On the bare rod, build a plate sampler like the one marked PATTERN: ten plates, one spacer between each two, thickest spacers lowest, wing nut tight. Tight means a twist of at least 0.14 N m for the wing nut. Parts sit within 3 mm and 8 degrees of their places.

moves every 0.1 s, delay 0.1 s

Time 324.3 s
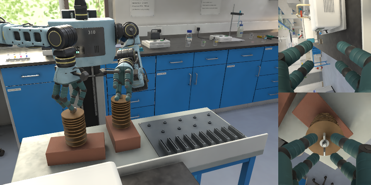C524 R441585419500600500445500417017t519483631i519516631m481517631r481484631e372531453 L484573417498528404501596528036t518526631i519474631m481474631r481526631e496606528

R500507502t500504500i500495500m500495500r500505500
Rt500504500i500495500m500495500r500505500
R500501501500501500500t500504500i500495500m500495500r500505500
R500500501500508500500t500504500i500495500m500495500r500505500
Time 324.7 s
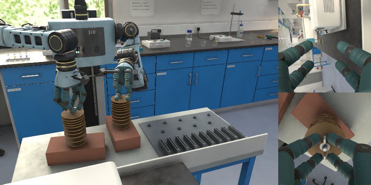C524 R441587419500600500445500417005t519488631i519510631m481510631r481490631e372532453 L484573417498528404501596528036t518526631i519474631m481474631r481526631e496606528

R500500501500519500500t500504500i500495500m500495500r500505500
R500499501500535500500t500504501i500499500m500499500r500501500
R500499501500549500500t500502499i500496498m500494497r500504498
R500500501500558500500t500508496i500487493m500484492r500513493
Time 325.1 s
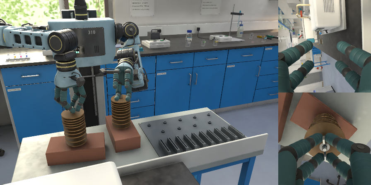C524 R441587419500600500424500435001t519491632i519508632m481510632r481492632e372532453 L484573417498528404501596528036t518526631i519474631m481474631r481526631e496606528

R500500501500562500500t500513493i500478488m500476487r500522488
R500500501500563500500t500514492i500477486m500475485r500523486
R500499502500563500500i500478487m500476486
R500499501500563500500r500522487e501493502
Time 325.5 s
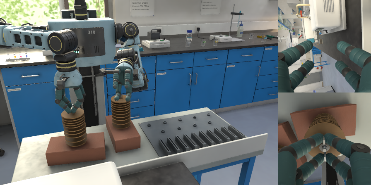C524 R441588419500600500400500504000t519492630i519506630m481508631r481494630e372532453 L484573417498528404501596528036t518526631i519474631m481474631r481526631e496606528

R500499501499563500500
R500499501499563500500
R500499501500562500500
R500499501500562500500
